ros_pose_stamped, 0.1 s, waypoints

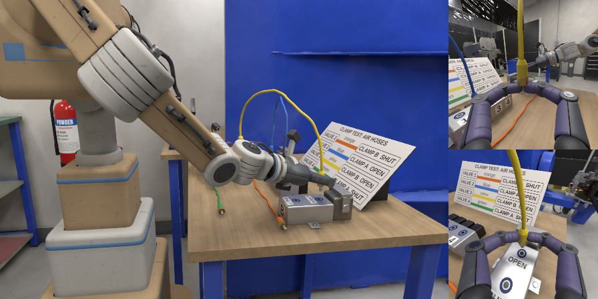R 570 -239 836, 87 38 -31, 40 -91 3, 9, tips 0 -13 129, 0 12 130. L 418 -47 858, 52 -84 15, -85 -53 0, 0, tips 0 8 128, 0 -8 129. Base. Camera 270 -845 1063, 11 96 -24, 99 -11 -1
right_pose: {position: {x: 0.5699, y: -0.2389, z: 0.8356}, orientation: {x: -0.790, y: -0.174, z: -0.577, w: 0.111}}
right_gripper: {position: 0.0087}
right_thumb: {thumb_x: 0.0000, thumb_y: -0.0131, thumb_z: 0.1295}
right_index: {index_x: 0.0000, index_y: 0.0122, index_z: 0.1301}
left_pose: {position: {x: 0.4183, y: -0.0472, z: 0.8583}, orientation: {x: 0.569, y: -0.316, z: 0.664, w: 0.368}}
left_gripper: {position: 0.0001}
left_thumb: {thumb_x: 0.0000, thumb_y: 0.0084, thumb_z: 0.1282}
left_index: {index_x: 0.0000, index_y: -0.0083, index_z: 0.1287}
base: {forward: 0.0000, left: 0.0000, turn_left: 0.000}

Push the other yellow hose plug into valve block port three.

right_pose: {position: {x: 0.5691, y: -0.2380, z: 0.8359}, orientation: {x: -0.794, y: -0.163, z: -0.575, w: 0.110}}
right_gripper: {position: 0.0000}
right_thumb: {thumb_x: 0.0000, thumb_y: -0.0048, thumb_z: 0.1249}
right_index: {index_x: 0.0000, index_y: -0.0013, index_z: 0.1223}
left_pose: {position: {x: 0.4192, y: -0.0492, z: 0.8584}, orientation: {x: 0.567, y: -0.311, z: 0.667, w: 0.370}}
left_gripper: {position: 0.0000}
left_thumb: {thumb_x: 0.0000, thumb_y: -0.0052, thumb_z: 0.1176}
left_index: {index_x: 0.0000, index_y: 0.0149, index_z: 0.1112}
base: {forward: 0.0002, left: -0.0003, turn_left: 0.000}
